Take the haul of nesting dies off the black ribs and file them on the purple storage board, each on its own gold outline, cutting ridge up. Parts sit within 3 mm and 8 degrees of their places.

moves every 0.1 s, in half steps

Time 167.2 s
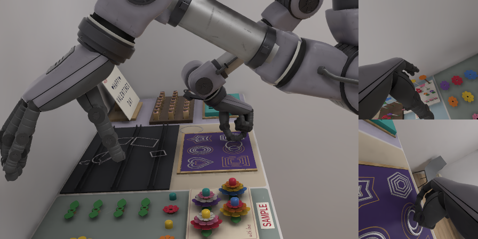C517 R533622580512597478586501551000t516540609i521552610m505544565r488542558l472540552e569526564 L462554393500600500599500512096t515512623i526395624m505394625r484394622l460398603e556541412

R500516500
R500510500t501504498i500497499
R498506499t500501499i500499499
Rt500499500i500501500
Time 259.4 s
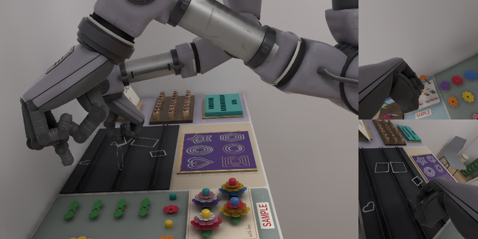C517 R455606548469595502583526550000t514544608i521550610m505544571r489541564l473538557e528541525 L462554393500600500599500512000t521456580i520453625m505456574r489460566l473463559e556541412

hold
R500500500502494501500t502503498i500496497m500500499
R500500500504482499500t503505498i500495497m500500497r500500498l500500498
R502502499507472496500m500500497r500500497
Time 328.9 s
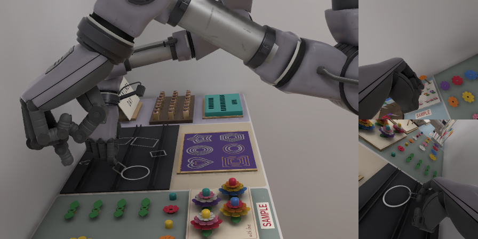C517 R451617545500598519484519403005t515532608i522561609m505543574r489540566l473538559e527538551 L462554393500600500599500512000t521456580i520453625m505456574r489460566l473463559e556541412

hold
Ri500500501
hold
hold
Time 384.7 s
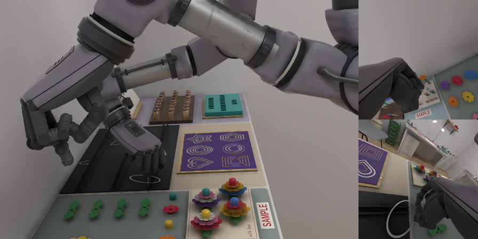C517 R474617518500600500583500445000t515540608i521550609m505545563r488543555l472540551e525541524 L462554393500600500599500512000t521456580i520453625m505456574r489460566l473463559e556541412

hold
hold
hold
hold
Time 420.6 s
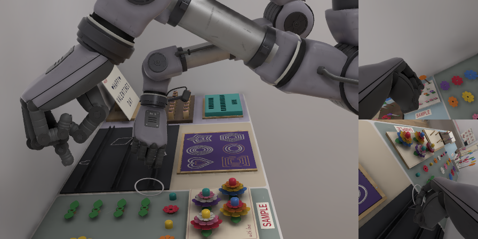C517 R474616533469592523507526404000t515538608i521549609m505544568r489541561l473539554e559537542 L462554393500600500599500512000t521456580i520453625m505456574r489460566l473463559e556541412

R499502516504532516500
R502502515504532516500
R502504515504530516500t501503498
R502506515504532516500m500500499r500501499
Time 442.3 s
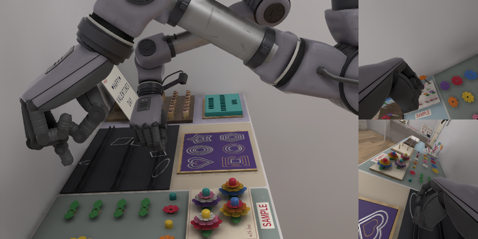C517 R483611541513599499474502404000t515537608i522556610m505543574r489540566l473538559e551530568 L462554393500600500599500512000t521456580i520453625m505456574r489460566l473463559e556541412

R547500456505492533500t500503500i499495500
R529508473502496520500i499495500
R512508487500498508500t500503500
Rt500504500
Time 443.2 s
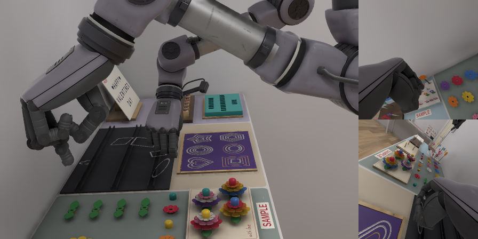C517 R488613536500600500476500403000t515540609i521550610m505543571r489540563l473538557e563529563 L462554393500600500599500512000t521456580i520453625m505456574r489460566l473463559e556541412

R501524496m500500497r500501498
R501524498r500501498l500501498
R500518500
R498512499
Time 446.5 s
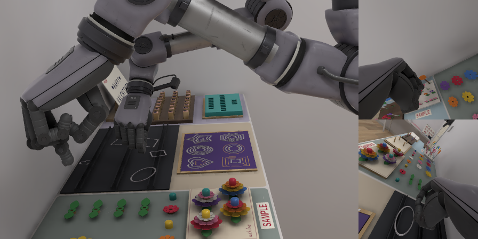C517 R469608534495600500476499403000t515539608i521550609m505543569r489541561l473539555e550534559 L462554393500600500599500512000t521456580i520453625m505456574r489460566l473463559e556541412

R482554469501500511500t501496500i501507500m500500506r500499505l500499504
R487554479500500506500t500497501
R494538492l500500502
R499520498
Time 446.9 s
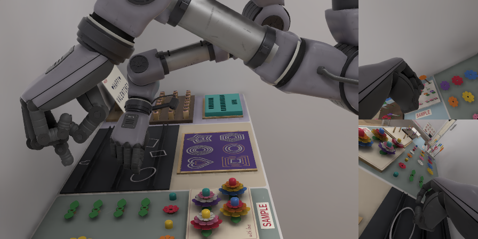C517 R466619529491600501477498403000t515536608i522557609m505543574r489540566l473538559e547538550 L462554393500600500599500512000t521456580i520453625m505456574r489460566l473463559e556541413

hold
hold
hold
R499506502502502501500
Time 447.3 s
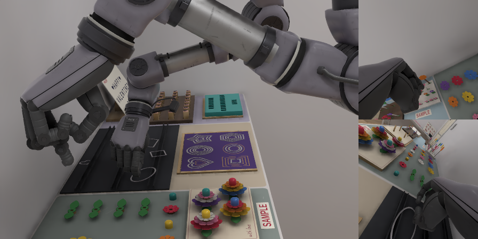C517 R466620529490600501476499403000t515536609i522557609m505543574r489540566l473538560e546538550 L462554393500600500599500512000t521456580i520453625m505456574r489460566l473463559e556541412

R499514502
R500516500
R502514499
R502512499
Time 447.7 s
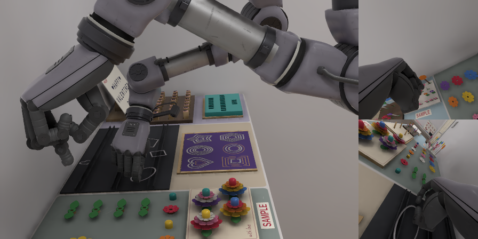C517 R466623529490600502476499403000t515536609i522557609m505543574r489540566l473538560e546538549 L462554393500600500599500512000t521456580i520453625m505456574r489460566l473463559e556541412

R502510501
R500506500
R500504500
R500504500
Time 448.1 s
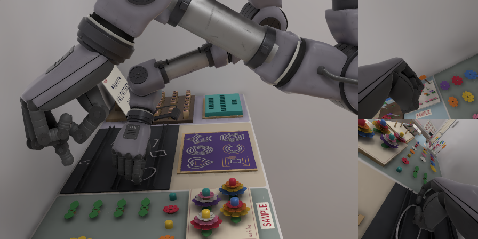C517 R467624529490599502476499403000t515536609i522557609m505543574r489540566l473538560e545538548 L462554393500600500599500512000t521456580i520453625m505456574r489460566l473463559e556541412

hold
hold
Rt501503499i500499500
Rt501506499i500495500
Rt500505500
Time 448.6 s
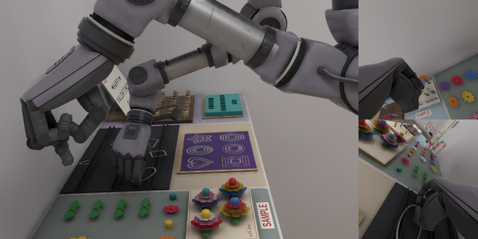C517 R467625529490600502476499403000t516538608i522555609m505543574r489540566l473538560e545538548 L462554393500600500599500512000t521456580i520453625m505456574r489460566l473463559e556541412

Rt500504500i500495500
Rt500499500i500499500
Rt501501498i500498498m500500499r500500499l500500499
Rt501503498i500497497m500500497r500500497l500500497
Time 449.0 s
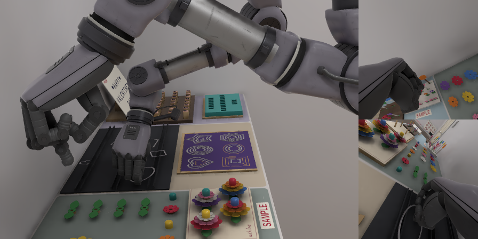C517 R467625529490600502476499403000t515540608i521552610m505543574r489540566l473538559e545538548 L462554393500600500599500512000t521456580i520453625m505456574r489460566l473463559e556541412

Rt501505498i500496498
Rm500500497r500500497l500500498
R500498500m500500497r500500497l500500498
R500490500m500500497l500500498
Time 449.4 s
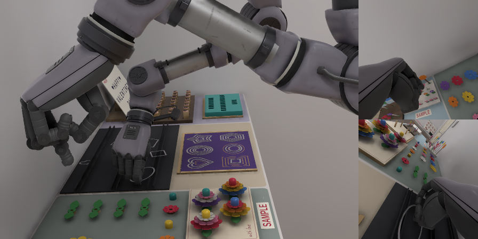C517 R467624529490600502476499403000t516540608i521552610m505543570r489540562l473538556e545538548 L462554393500600500599500512000t521456580i520453625m505456574r489460566l473463559e556541412

R502478501m500500497r500500497l500500498
R509462505500498500500
R523450513499496502500m500500497r500501498l500501498
R553446533500490506500
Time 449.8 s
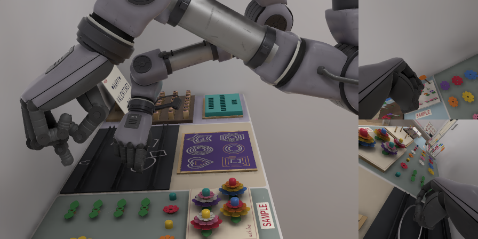C517 R469617530489599502477499403000t516540608i521552610m505543567r489540559l473538554e550537552 L462554393500600500599500512000t521456580i520453625m505456574r489460566l473463559e556541412

R585454551499484510500
R605470561499482510500i500495497m500501499r500501499l500501499
R612482566497482510500
R615494567497482510500
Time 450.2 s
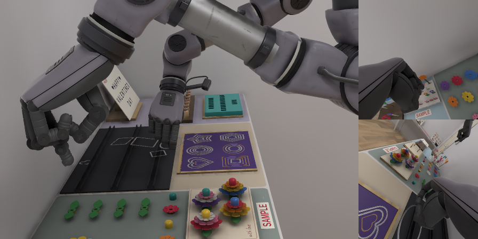C517 R490609543482598499490497401000t515540608i521552610m505544565r488542557l472539552e567521574 L462554393500600500599500512000t521456580i520453625m505456574r489460566l473463559e556541412

R617504569497484510500
R613514568498486508500
R611522568498486508500
R598528557498488506500
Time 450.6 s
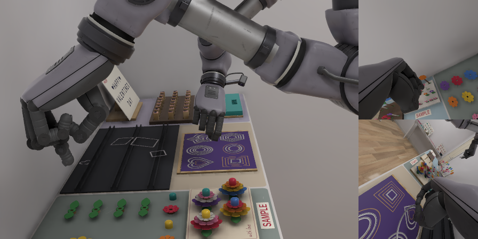C517 R515611558476597495501496400000t515540609i521552610m505544565r488542557l472539552e573501590 L462554393500600500599500512000t521456580i520453625m505456574r489460566l473463559e556541412

R580530547499492504500
R553526531499494504500
R533518521
R516510509
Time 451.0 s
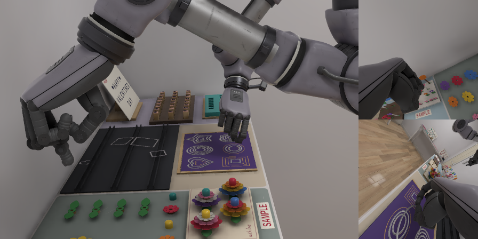C517 R528617565473596494506495400000t515540609i521552610m505544565r488542557l472539552e574499592 L462554393500600500599500512000t521456580i520453625m505456574r489460566l473463559e556541412

hold
hold
hold
R501512498503502503500
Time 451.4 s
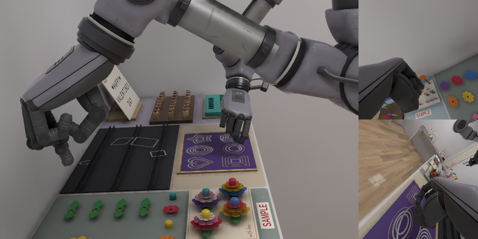C517 R528618566473596494506496400000t515540609i521552610m505544565r488542557l472539552e574499591 L462554393500600500599500512000t521456580i520453625m505456574r489460566l473463559e556541412

R501526498508504507500
R502528499
R502522499
R500518500502500501500
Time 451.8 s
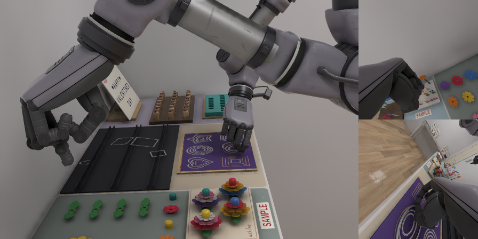C517 R529623566470595498504499400000t515540609i521552610m505544565r488542557l472539552e576504587 L462554393500600500599500512000t521456580i520453625m505456574r489460566l473463559e556541412

R500512500t501503498i500497498
R500506500t500501499i500499499
Rt500499500i500501500
hold
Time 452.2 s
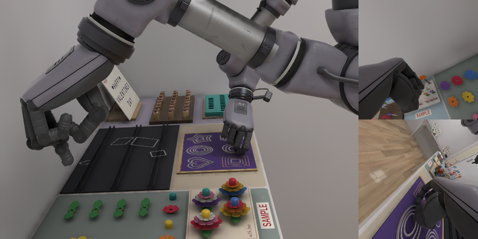C517 R529624566470595498504500400000t515539608i521553609m505544565r488542557l472539552e576506585 L462554393500600500599500512000t521456580i520453625m505456574r489460566l473463559e556541412

Rt500498500i500503500m500500502r500500501l500500501
Rt500495500i500505500m500499505r500499505l500499504
Rt500494500i501507500m500500506r500498506l500499505
Rt500495500m500500506r500499505l500499504
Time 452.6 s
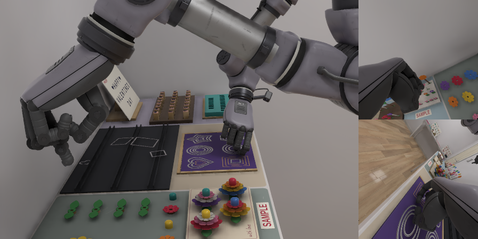C517 R529624565470595498504500400002t515534608i522559609m505544570r489540563l473538556e576506585 L462554393500600500599500512000t521456580i520453625m505456574r489460566l473463559e556541412

Rm500500504r500500504l500499503
Rl500499502
Rm500500501r500500502
Rm500500501l500500501
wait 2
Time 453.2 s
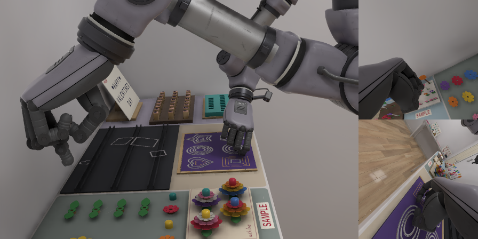C517 R529624566470595498504500400005t515532608i522561609m505544574r489540566l473538559e576506585 L462554393500600500599500512000t521456580i520453625m505456574r489460566l473463559e556541412

R499490502
R498478501500504500500
R487470500499518498500
R475468501500534494500t500498500i500502500
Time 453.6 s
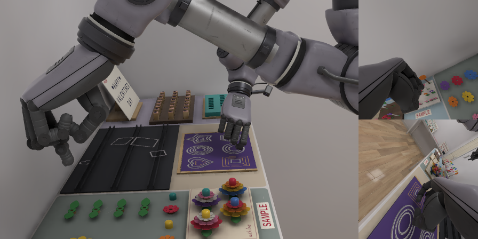C517 R527619566471596501495500400005t515532608i522561609m505544574r489540566l473538559e576501588 L462554393500600500599500512000t521456580i520453625m505456574r489460566l473463559e556541412

R455468503499552489500t500495500i500505500
R443476503497562489500t500492500i501508500
R436482503495564488500t500490501i501510500
R438488504495562490500t500491501i501509500
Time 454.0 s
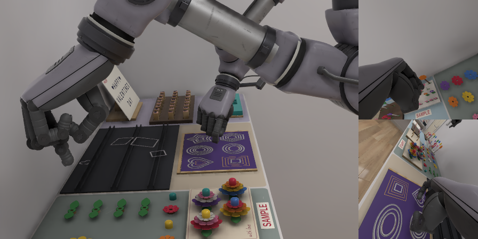C517 R515614567483598509452500413019t515523609i523571609m505544574r489540566l473538559e577498590 L462554393500600500599500512000t521456580i520453625m505456574r489460566l473463559e556541412

R438494504494558492500t500493501
R438498504494554494500t500497499
R433500507494556494500
R428502509494558494500
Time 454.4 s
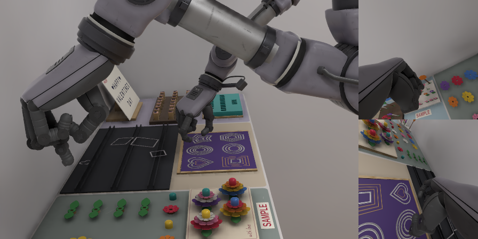C517 R501614569493599508419500441025t515518608i523574609m505544574r489540566l473538559e579506582 L462554393500600500599500512000t521456580i520453625m505456574r489460566l473463559e556541412

R424508508493560496500
R419514511491562495500
R415518510491558495500
R422520509492550498500
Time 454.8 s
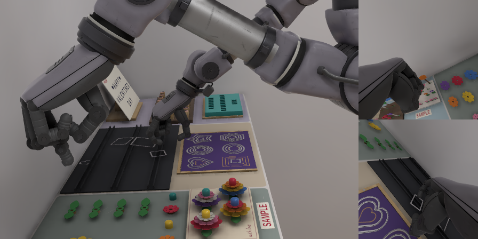C517 R483616570500600502402500481025t515518608i523574609m505544574r489540566l473538559e574519572 L462554393500600500599500512000t521456580i520453625m505456574r489460566l473463559e556541413

R443518508496534499500
R467514505498520499500
R487508502500510500500
R496504501
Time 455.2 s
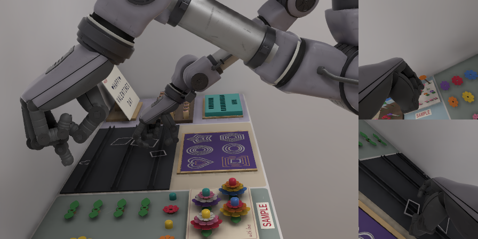C517 R477619571500600500400500494025t515518608i523574609m505544574r489540566l473538559e568525566 L462554393500600500599500512000t521456580i520453625m505456574r489460566l473463559e556541412

hold
hold
R500510500
R501520498
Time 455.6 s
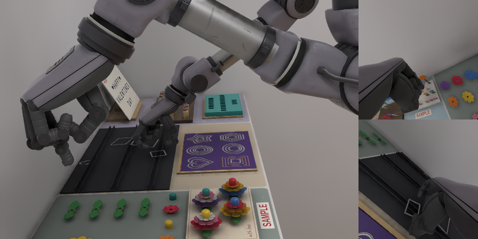C517 R477620571500600500400500494025t515518608i523574609m505544574r489540566l473538559e567526566 L462554393500600500599500512000t521456580i520453625m505456574r489460566l473463559e556541412

R501520498
R502518501
R501514502
R500508500
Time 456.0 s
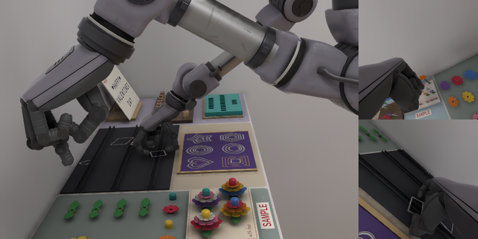C517 R477624571500600500400500494025t515518608i523574609m505544574r489540566l473538559e566528564 L462554393500600500599500512000t521456580i520453625m505456574r489460566l473463559e556541412

R500504500
R500502500
hold
Rt500503500i500498500
Rt500506500i499495500
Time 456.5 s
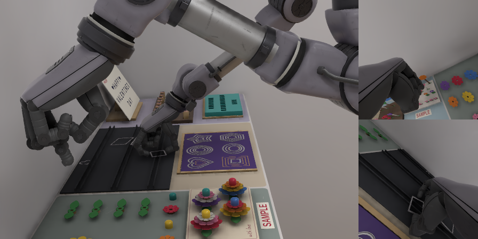C517 R477624571500600500400500494025t515519608i523574609m505544574r489540566l473538559e565528563 L462554393500600500599500512000t521456580i520453625m505456574r489460566l473463559e556541412

hold
Ri499495500
Rt501499500i500498499
Rt501502499i500496498m500500497r500500497l500500498
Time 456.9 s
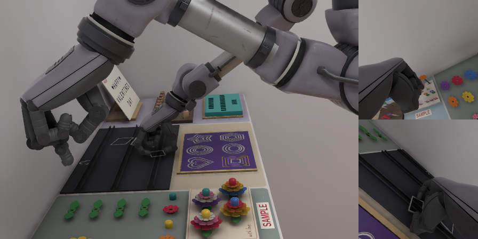C517 R477624571500600500400500494020t515522608i523570610m505544574r489540566l473538559e565528563 L462554393500600500599500512000t521456580i520453625m505456574r489460566l473463559e556541412

Ri500498499
Rt500504499i500497500m500500497r500500497l500500497
Rm500500497r500500497
Rm500500497l500500498
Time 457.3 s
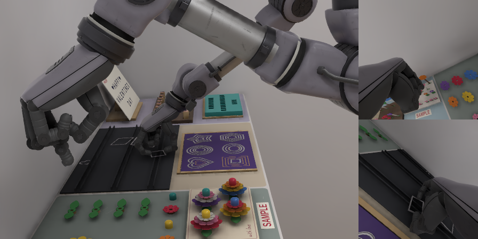C517 R477624571500600500400500494019t515522608i523569609m505544570r489540562l473538556e565528564 L462554393500600500599500512000t521456580i520453625m505456574r489460566l473463559e556541412

Rm500500497r500500497l500500498
R500500500
R500492500i500496499m500500497r500501498l500501498
R502482499500498500500
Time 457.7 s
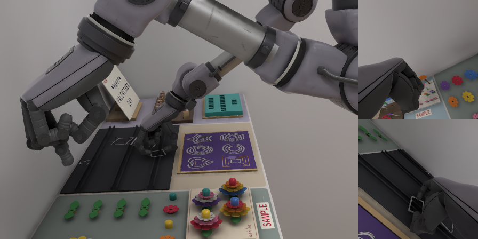C517 R477623571500600500400500494019t515523608i523569609m505544567r488541559l473538554e566527564 L462554393500600500599500512000t521456580i520453625m505456574r489460566l473463559e556541412

R509468497500488500500
R519458493500476500500t501504500i500496499m500501499r500501498l500501499
R537458488500460500500
R554466481499446502500
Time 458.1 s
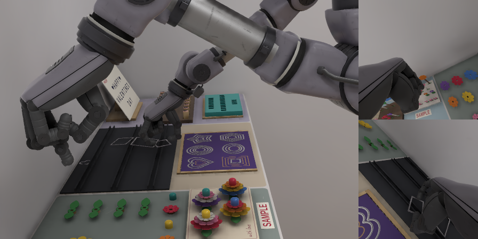C517 R482615569500600501403500476019t515523609i523569610m505545565r488542557l472539553e571520572 L462554393500600500599500512000t521456580i520453625m505456574r489460566l473463559e556541412

R566474474498436501500
R576484471498432499500
R585492470498430499500
R592500466496428499500
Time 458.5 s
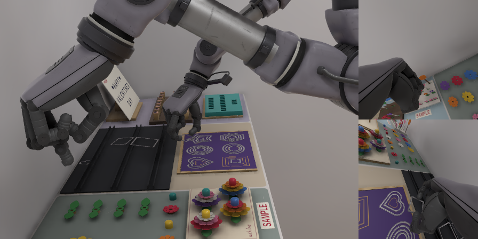C517 R498611563499600500426499432019t516523609i523569610m505545565r488542557l472539553e574507585 L462554393500600500599500512000t521456580i520453625m505456574r489460566l473463559e556541412

R599512463496428499500
R600522462498430499500
R588530466498444499500
R569532473496460499500
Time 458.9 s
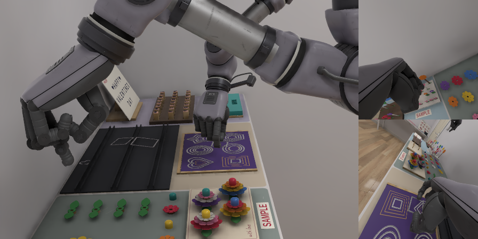C517 R519615555499600499467499406019t516523609i523569610m505545565r488542557l472539553e577506584 L462554393500600500599500512000t521456580i520453625m505456574r489460566l473463559e556541412

R547526483499474498500
R528518490501486498500
R512510495
hold
